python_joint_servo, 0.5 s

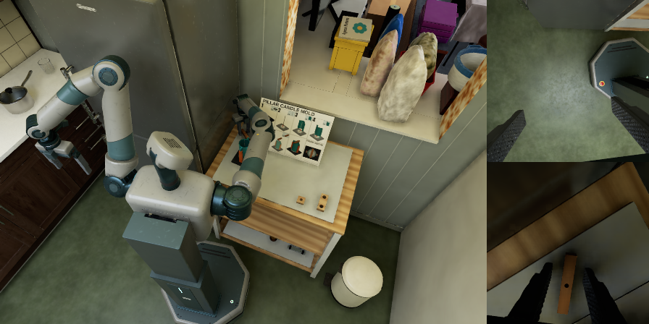R joints 84 7 -106 43 -82 74 -3, 781 -98 31, 0 0 -100, 63 -78 0, 46. L joints 153 -7 71 139 28 60 54, 98 479 422, 1 0 -100, 0 -100 0, 128. Torso joints 782. Base. Camera -444 -397 1445, 57 14 -81, 22 -98 -2
right.servo_j([1.460, 0.125, -1.850, 0.752, -1.430, 1.291, -0.058])
right.gripper.move(0.046)
left.servo_j([2.669, -0.117, 1.234, 2.421, 0.484, 1.052, 0.949])
left.gripper.move(0.128)
torso.move(0.782)
base.move(0.000, 0.000, 0.000)

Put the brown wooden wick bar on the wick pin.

right.servo_j([1.459, 0.124, -1.851, 0.750, -1.433, 1.288, -0.057])
right.gripper.move(0.000)
